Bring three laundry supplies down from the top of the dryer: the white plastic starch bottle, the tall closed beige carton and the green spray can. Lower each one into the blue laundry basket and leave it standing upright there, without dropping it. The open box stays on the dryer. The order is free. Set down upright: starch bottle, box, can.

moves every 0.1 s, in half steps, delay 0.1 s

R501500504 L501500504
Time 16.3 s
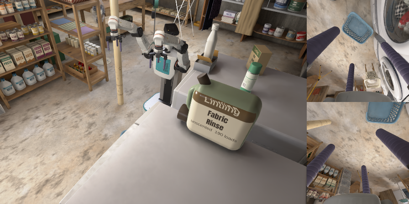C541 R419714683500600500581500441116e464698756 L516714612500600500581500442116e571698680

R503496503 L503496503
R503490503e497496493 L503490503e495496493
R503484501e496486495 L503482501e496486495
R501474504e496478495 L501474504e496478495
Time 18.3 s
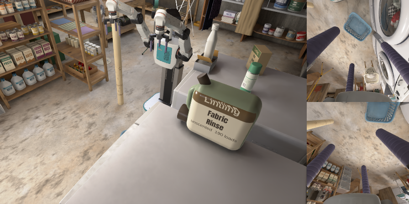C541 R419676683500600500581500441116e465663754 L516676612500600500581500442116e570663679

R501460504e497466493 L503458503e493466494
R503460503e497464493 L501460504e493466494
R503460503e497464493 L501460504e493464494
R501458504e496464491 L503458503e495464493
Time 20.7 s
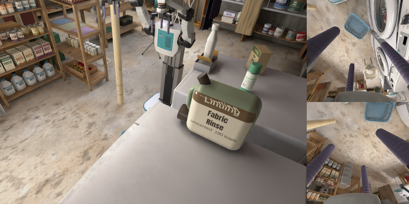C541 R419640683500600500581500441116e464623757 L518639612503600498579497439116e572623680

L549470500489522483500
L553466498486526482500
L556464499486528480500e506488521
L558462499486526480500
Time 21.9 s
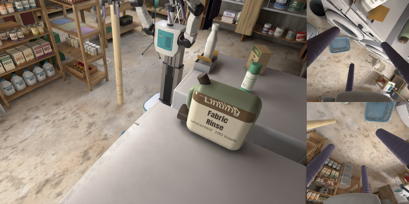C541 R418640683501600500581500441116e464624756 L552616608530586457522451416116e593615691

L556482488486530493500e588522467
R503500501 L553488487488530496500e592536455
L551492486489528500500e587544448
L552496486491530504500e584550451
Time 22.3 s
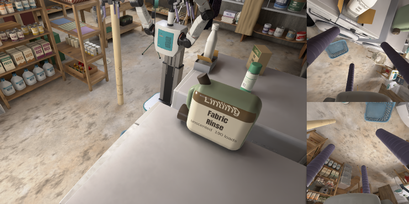C541 R419640683500600500581500441116e464624756 L564613606522580443500442419116e615620684

L555498487491532506500e583558454
L555500487492532507500
L555502487490532508500
L555504487490534506500
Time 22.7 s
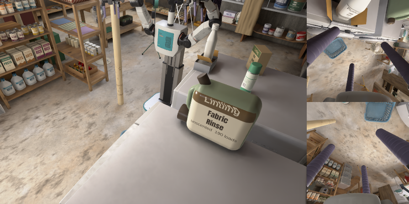C541 R419640683500600500581500441116e464624756 L576613602503576435484436425116e634632675

L552504486491534506500e552576458
L551508486491532504500e542580453
L549512487487532501500e538584459
L549516489484532498500e538582470
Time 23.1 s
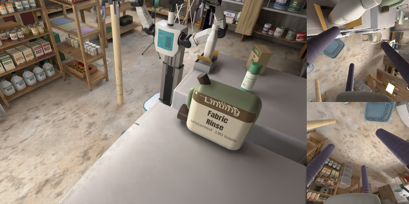C541 R419640683500600500581500441116e464624756 L588615598482570431468429437116e647649666

L548520490481530497500
L544522491478526494500
L542526492477524492500e532576487
L540528493477524490500
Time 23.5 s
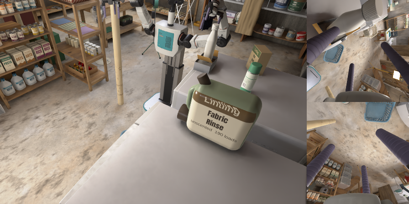C541 R419640683500600500581500441116e464624756 L598620594469560426453423457116e656667662

L539530491477526490500
L538528493478524489500
L536526494479520491500
L527518498482518492500
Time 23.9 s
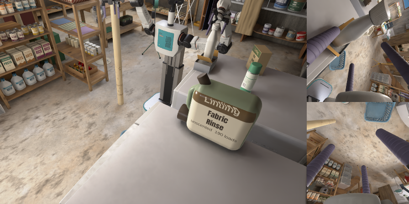C541 R419640682500600500581500441116e464624756 L607627592459549423441422481116e664683663

L519512499487514494500
L509506501494508496500
L501502504
L500498504500500500500
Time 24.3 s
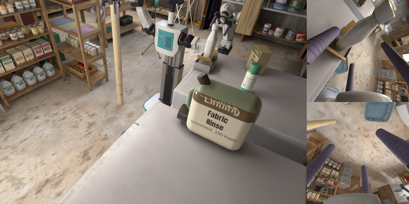C541 R419640683500600500581500441116e464624756 L611630591455545423437423492116e668691665

L500498504
hold
L495502498
L483512485
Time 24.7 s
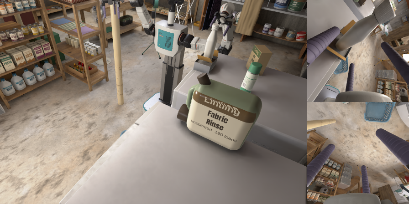C541 R419640683500600500581500441116e464624756 L611630590455545423437423492116e668692665

L474520474
L472522468
L473526464
L473530464
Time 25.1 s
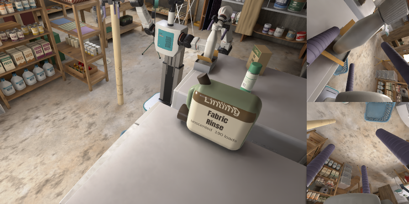C541 R419640682500600500581500441116e464624756 L606635583455545423437423492116e668693665

L474532463
L474534461
L474534461
L474532461
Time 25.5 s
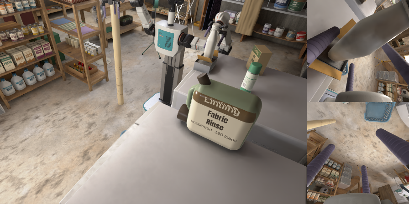C541 R419640683500600500581500441116e464624756 L600643574455545423437423492116e668694664

L477530464
L482524471
L487518477
L491514482
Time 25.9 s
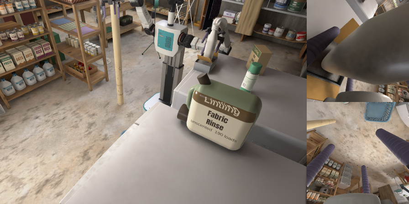C541 R419640682500600500581500441116e464624756 L595650565455545423437423492116e667694664

L493510488
L495506493
hold
hold
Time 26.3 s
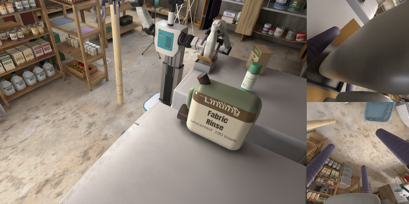C541 R419640683500600500581500441116e464624756 L594652562455545423437423492116e667694663

L500496504500500500460
L500496506500500500460
L500496504500500500460
L500496504500500500460
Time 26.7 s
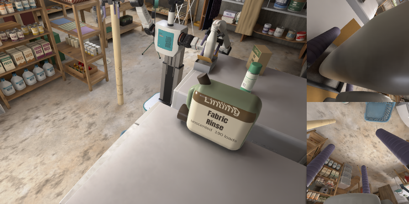C541 R419640683500600500581500441116e464624756 L594652562455545423437423492104e667695663

L498498505500500500460
L498498505500500500490
L497498503500500500490
L497498503500500500490
hold
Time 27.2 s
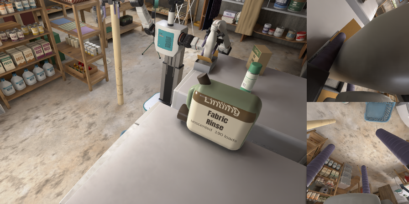C541 R419640683500600500581500441116e464624756 L594652562455544423437423492084e667695664

hold
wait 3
L500476504
L500454504
L504434505500500500500
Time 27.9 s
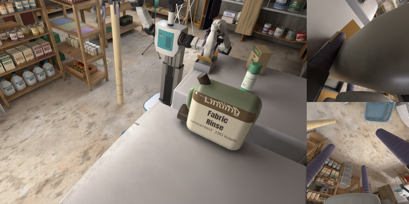C541 R419640682500600500581500441116e464624756 L594650562454545423437422492084e666694663

R501498508 L506428510
R509500507500492500500 L493434526
R519502503500484500500 L472448543
R525502499498476501500 L446470558
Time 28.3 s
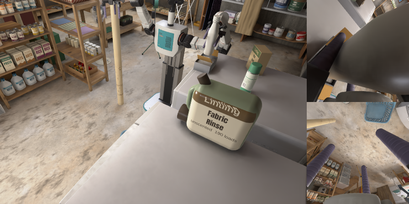C541 R420640682500600501583500445116e464623757 L593637564454545423438422492084e662686660

R530504494498470501500 L427490570
R534504493500466500500 L418500574
R536504492500466500500 L418500574e485486489
R538504491499466498500 L418500574
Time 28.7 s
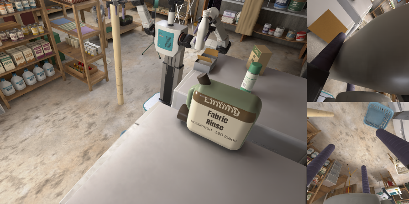C541 R427641680500600500594500466116e466622759 L577636579455544422438422492085e661683660

R538502491499464498500 L418500574
R536502494500464500500 L418498576
R536502494500466500500 L421498577
R538502493499466498500 L421500577
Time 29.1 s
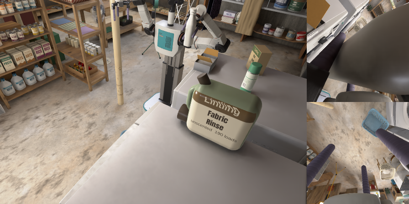C541 R436642677500600501600500492116e469621760 L559637594455544423438422492085e657678657

R538504493499466498500 L418498576499498498500e462456485
R536504492498466501500 L418500574
R536504492498464501500 L418502574
R538502491500464500500 L421506572502500499500
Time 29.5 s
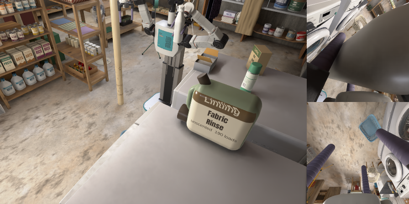C541 R444643674500600500598500519116e471620760 L541638609456544422438422491085e650669655

R538502493500466500500 L423516572502498499500
R538502493500466500500 L428530568499496498500e448454493
R538502491499466498500 L431544564499494498500e445458492
R538504491499466498500 L438562555501492497500
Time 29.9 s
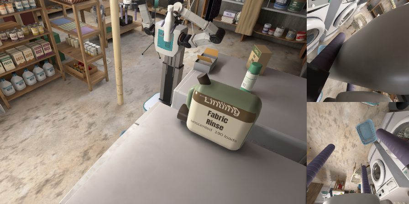C541 R453643671500600500589500545116e473619760 L524644624458544421438422490085e640657655

R536504492500464500500 L447574545501488497500
R538502491500464500500 L457582537499488498500
R539502491499466498500 L467588530499486498500e446476494
R542504492499466498500 L474594526502486499500e441480491
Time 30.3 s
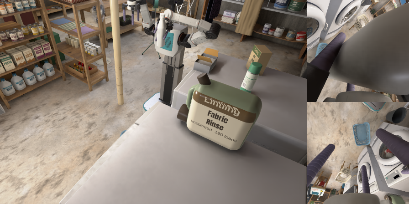C541 R461645668500600501574500568116e474619758 L513662632465544417439422484085e629648655

R547504488500466500500 L475596523502486499500e436476496
R566508482498470501500 L477598522501486497500e427472501
R585514475498474501500 L477596522501484497500e417472503
R595514473500484500500 L477594522501484497500e407474505
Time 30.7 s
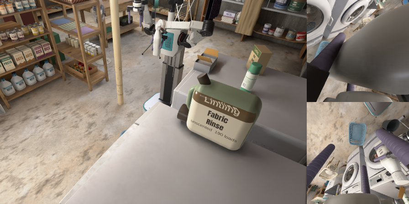C541 R474646663500600500555500584116e477619756 L507685636475544414442422477085e615643654

R597516472499494498500 L477594522501486497500e402478507
R594520471 L478588522501488497500e404486508
R590526473499500498476 L480578521502488499500e411494510
R574540479 L485556517502490499500e432500508
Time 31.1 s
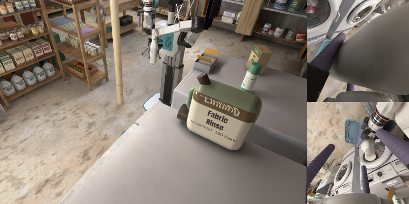C541 R495651656500600501550500586116e486621749 L502706639485544412444422471085e594637656

R553554487498500501464 L490534513
R531548496 L496514510501498497500
R517534500
R508516503 L500494506500500500500
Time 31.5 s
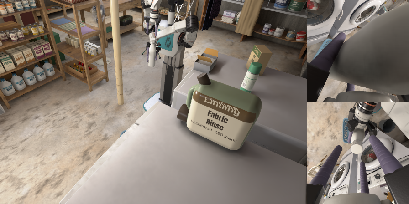C541 R505662652499600500550500586080e489622747 L500714641489544411445423468085e583637658

R501502504499500498500
hold
R498498505
hold
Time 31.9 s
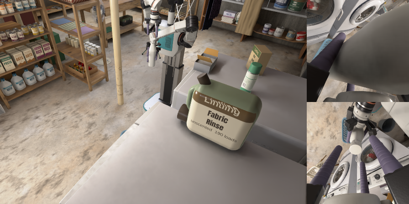C541 R506663652500600500550500586080e488622747 L500714641488544411446422468085e583637658

hold
Re506500498 L500494506
R499496509 L499492509
R500496511
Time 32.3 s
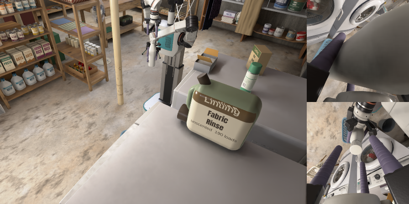C541 R505663652500600500550500586080e488622747 L500714641488544411446422468085e583637658

hold
L500496506
hold
R501498504500498500500
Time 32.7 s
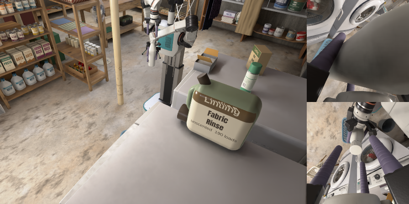C541 R505663653500600500550500586080e488621748 L500714641488544411446422468085e583636658

R501500502500494500500
R500502500502488499500
R500504500502484499500
R499506498502484499500
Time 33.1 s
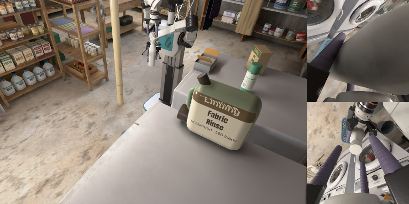C541 R506663652500600501545499590080e488622747 L500714641488544411446422468085e583636658

R497504499502484499500
R498504501502484499500
R500504500502484499500
R499504498502484499500
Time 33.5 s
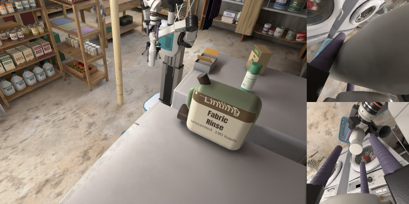C541 R505665651501600503533497594080e488623745 L500714641488544411446422468085e583636658

R499504498502484499500
R500504500502484499500
R500504500502484499500
R497506499502484499500
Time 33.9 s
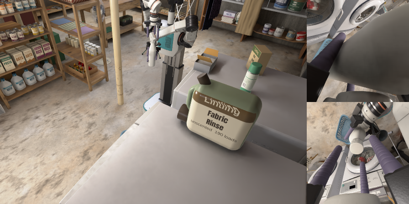C541 R505666650501600505521495598080e488625742 L500714641488544411446422468085e583636658

R498510501502486499500
R499518503502488499500
R500528504
R500536506500498500500
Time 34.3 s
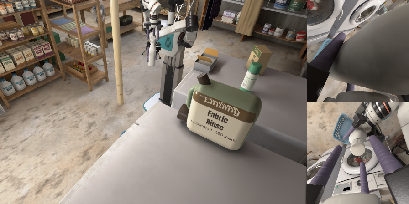C541 R505669649501600507511493599080e487627740 L500714641488544411446422468085e583636658

R501538508
R501532508
R500518506
hold
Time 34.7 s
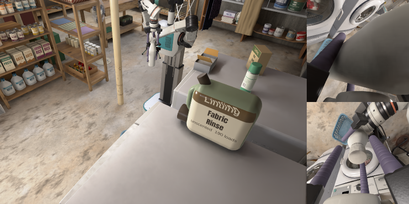C541 R505677649501600507511493599080e483627741 L500714641488544411446422468085e583636658

hold
R500496504500500500460
R500498504500500500460
R500498504500500500460
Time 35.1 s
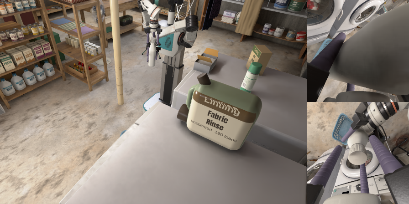C541 R505677649501600507511493599078e483627741 L500714641488544411446422468085e583636658

R500498506500500500460
R500498504500500500460
R500498504500500500490
R500498504498500501490
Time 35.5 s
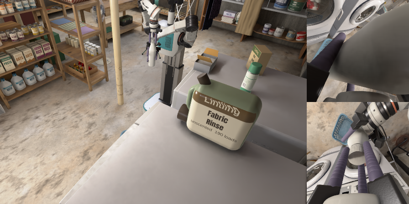C541 R505678649501600507511493599042e483627741 L500714641488544411446422468085e583636658

R500498506498500501490
hold
hold
R500498504500500500500
hold
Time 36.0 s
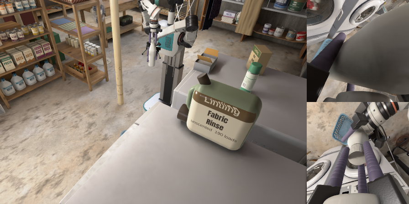C541 R505678649501600507511493599042e483626741 L500714641488544411446422469085e583636659

hold
L500494504502500499500
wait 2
L500498504502500499532
hold
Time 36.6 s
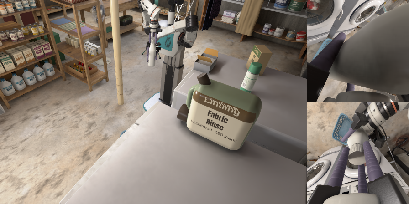C541 R505678649501600507511493599042e483627741 L500713641488544411446422468085e583636659

hold
hold
hold
hold
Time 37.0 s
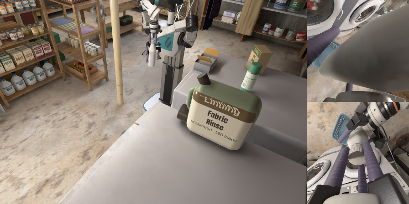C541 R505679649501600507510493599042e483627741 L500713641488545411446422468116e583636658

R500492504 L501498508
R497492499 L503492525
R494492491 L504484548
R494494490 L506474573e482466546
